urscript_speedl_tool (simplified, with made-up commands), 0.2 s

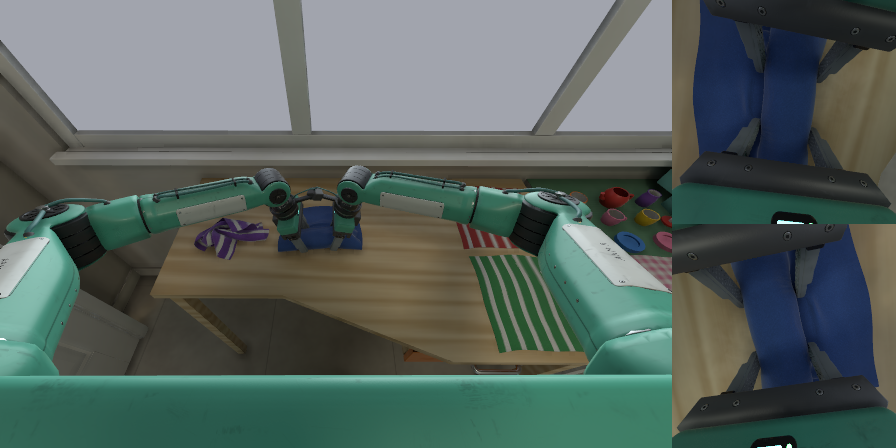R -5 640 453, -24 97 0, -1 0 100, 69. L -92 640 447, 27 96 0, 0 0 -100, 70. Base. Head 0 52. Camera 1395, 0 79 61, 100 0 0

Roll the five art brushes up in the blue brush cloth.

right: speedl(in_tool([0.001, -0.008, -0.002, 0.00, 0.00, 0.00]), a=5)
right: rq_move(100)
left: speedl(in_tool([0.001, 0.008, -0.001, 0.00, -0.02, 0.00]), a=5)
left: rq_move(97)
set_base([0.000, 0.000, 0.00])
set_head([0.00, 0.00])
